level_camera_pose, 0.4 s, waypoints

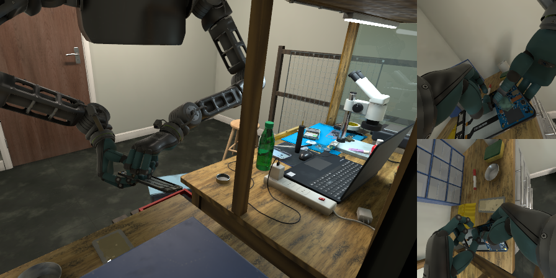R -171 347 566, 94 22 -26, -33 68 -65, 0, tips 21 43 123, 20 57 126, 3 51 125, -12 45 119. L -158 338 526, -24 86 -45, 40 51 76, 0, tips 17 -34 106, 19 -54 108, 6 -43 74, -10 -40 66. Base. Camera 516, 2 39 92, 100 -4 0
R457587391594522474467568435000t500500500i500500500m500500500r500500500 L460585381476586455540551576000t500500500i500500500m500500500r500500500 B500500500

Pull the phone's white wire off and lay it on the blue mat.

R457587391594521474467568435000t491535478i498468482m502490494r501496498 Lt501492496i501506497m501500497r500499498
